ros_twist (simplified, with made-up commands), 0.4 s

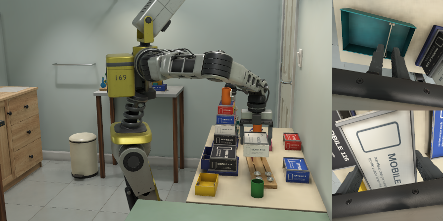R 420 -289 131, 0 0 -100, 94 -33 0, 89. L 507 292 86, 1 0 -100, -38 -93 0, 16. Base. Camera -120 -1643 577, 14 97 -22, 99 -15 -2

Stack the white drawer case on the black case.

right_twist: {linear: {x: -0.098, y: 0.099, z: -0.011}, angular: {x: -0.04, y: 0.03, z: 0.00}}
right_gripper: {position: 0.087}
left_twist: {linear: {x: 0.000, y: 0.000, z: 0.000}, angular: {x: 0.00, y: 0.00, z: 0.00}}
left_gripper: {position: 0.016}
cmd_vel: {linear: {x: 0.000, y: 0.000}, angular: {z: 0.000}}
